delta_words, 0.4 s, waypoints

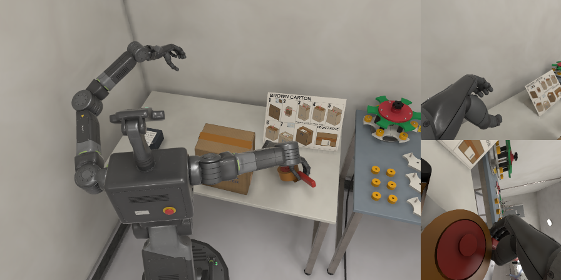R 360 1390 1033, 34 75 -57, 94 -22 27, 15, tips 5 27 124, 22 55 123, 5 59 125, -12 62 122, -27 65 109. L -208 887 1340, 52 85 6, -40 31 -86, 58, tips 15 -11 125, 21 -83 125, 4 -83 125, -12 -84 121, -26 -82 111. Base. Camera 2228, -5 73 68, 100 7 0

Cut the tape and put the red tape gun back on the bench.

R left 11 down 30 away 3 tipaway 10 cw 15 tipleft 3 close 15t504532489i498487494m500494498r500496499l499500500 L right 0 close 1t501500499i500501500m500501500r500500500l499496498 B500500500
